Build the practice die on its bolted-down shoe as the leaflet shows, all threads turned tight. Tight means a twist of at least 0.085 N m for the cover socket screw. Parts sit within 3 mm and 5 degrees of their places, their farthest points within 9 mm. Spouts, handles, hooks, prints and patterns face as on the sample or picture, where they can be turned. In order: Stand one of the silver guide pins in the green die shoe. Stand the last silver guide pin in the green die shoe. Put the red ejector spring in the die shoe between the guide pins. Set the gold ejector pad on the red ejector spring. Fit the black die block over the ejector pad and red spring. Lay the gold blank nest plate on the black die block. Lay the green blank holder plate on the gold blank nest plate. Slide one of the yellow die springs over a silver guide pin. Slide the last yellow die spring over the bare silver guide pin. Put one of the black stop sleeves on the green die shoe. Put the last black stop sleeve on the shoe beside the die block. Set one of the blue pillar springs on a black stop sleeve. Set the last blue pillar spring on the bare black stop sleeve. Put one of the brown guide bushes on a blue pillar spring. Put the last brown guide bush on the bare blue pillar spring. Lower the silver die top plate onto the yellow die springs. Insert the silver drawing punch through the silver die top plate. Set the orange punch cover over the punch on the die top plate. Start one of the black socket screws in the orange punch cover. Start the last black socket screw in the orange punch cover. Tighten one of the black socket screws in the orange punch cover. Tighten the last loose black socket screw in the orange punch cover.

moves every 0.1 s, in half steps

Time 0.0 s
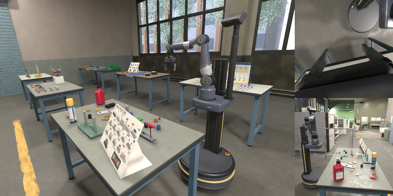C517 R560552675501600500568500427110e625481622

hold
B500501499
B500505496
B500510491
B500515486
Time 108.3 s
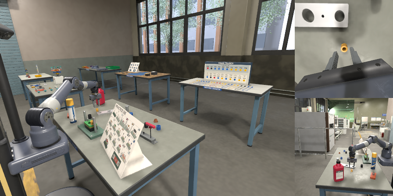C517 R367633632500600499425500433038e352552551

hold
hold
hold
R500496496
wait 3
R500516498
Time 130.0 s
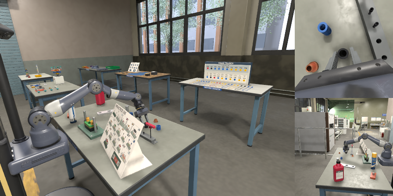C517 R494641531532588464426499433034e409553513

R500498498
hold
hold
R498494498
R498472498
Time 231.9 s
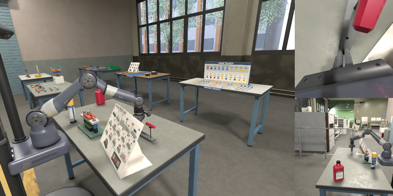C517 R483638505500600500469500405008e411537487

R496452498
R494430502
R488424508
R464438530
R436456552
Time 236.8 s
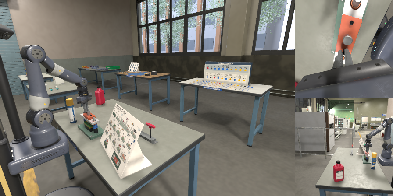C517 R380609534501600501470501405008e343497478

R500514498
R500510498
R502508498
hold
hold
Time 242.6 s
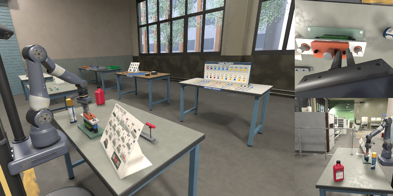C517 R380611534501600501408501538016e344497479

R500500500498394500500
R500500500500396498500
R500500498500394498500
R500498498498394498500
R502498500498394498500
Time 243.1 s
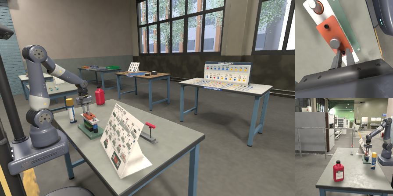C517 R380611534501600501418501442016e344497480

R500500500500394498500
R500500498500394498500
R500500498498396498500
R500500498498394498500
R500500500500392500500
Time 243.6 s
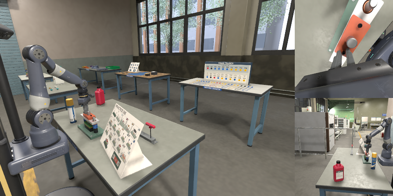C517 R380611534501600501504501400016e344497480

R502498498500402500500
R502498498500438498500
hold
hold
R500500500500500500484
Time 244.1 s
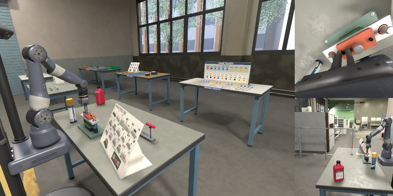C517 R380611534501600501549501413016e344497479

hold
hold
hold
R500500498500508500500
R500500498500544502500
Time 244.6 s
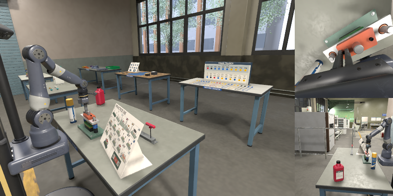C517 R380611535501600501547501412008e344497479

R500500498500584502500
R500500498500604502500
R500500498502606502500
R500500498502604502500
R500500498502606502500
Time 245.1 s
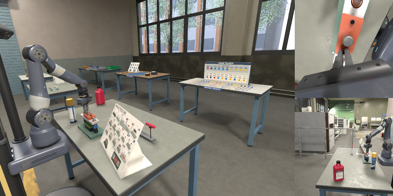C517 R380611535501600501460501408008e344497480

R500500498502606502500
R500500498502606502500
R500500498502606502500
R502500498502608502500
R502500498502606502500
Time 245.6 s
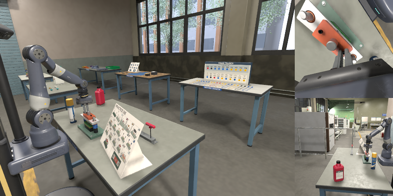C517 R380611535501600501401501484008e344497480

R502500498502606502500
R502500498502606502500
R502500498502606502500
R502500498502606502500
R502500498502606502500
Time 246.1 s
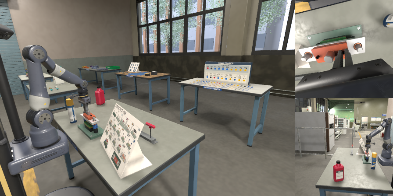C517 R380611535501600501433500574008e344497480

R502500498502606502500
R502500498502606502500
R502500498502606502500
R502500498502606502500
R502500498502606502500
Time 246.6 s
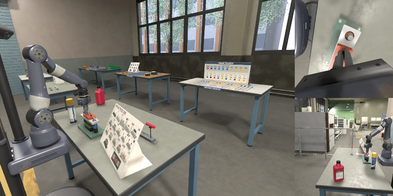C517 R380611535501600501526499597008e344497480

R502500498502606502500
R502500498502608502500
R502500498502608502500
R502500498502606500500
R502500498502604500500
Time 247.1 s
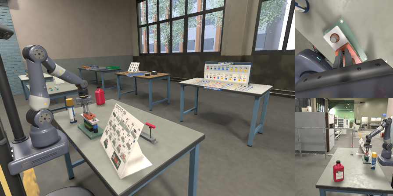C517 R380611535501600501595499531008e344497480

R502500498502606502500
R502500498502602502500
R502500498500562500500
hold
hold
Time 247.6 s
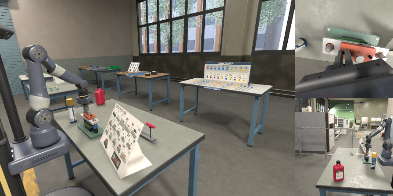C517 R380611535501600501593499464008e344497480

R502500498500500500500
R502500498500500500510
R502500498500500500506
R500498498
hold
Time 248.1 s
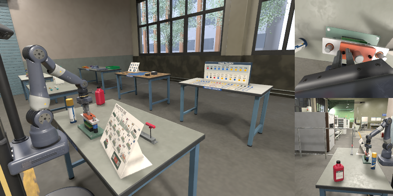C517 R380611534501600501593499464014e344497480

R500498498500492500500
R500500498500454500500
R500500500500416498500
R500500500498398498500
R500498500498396498500
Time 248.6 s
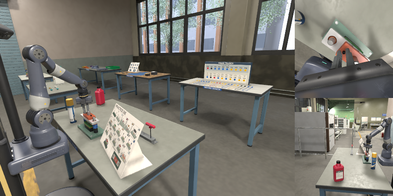C517 R380611534501600501597499525014e344497480

R502498498500394498500
R502500498500394500500
R500500498498394500500
R500500500498394498500
R500500500500394498500
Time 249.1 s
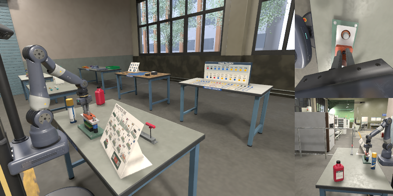C517 R380611535501600501531499595014e344497480

R500500498500394498500
R500498498498394498500
R500498498498392498500
R500500500498394500500
R500500500500396500500
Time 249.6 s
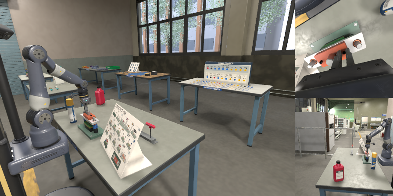C517 R380611535501600501436500577014e344497480

R502500500500394498500
R502500498500394498500
R500500498498394498500
R500498498498396498500
R500498498498394498500
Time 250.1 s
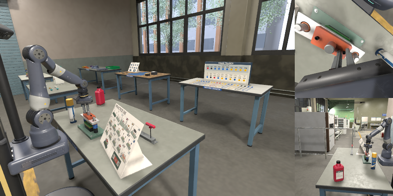C517 R380611534501600501401501488014e344497480

R500500498500394498500
R500500500500394498500
R500500500498394498500
R500500500498392498500
R500500498500394498500
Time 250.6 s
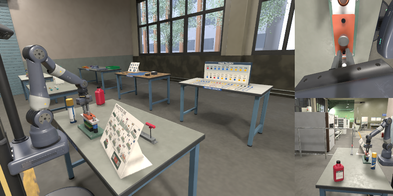C517 R380611535501600501456502410014e344497480

R500498498500394498500
R500498498498392498500
R502500500498394498500
R502500500498402500500
R500500498500438500500
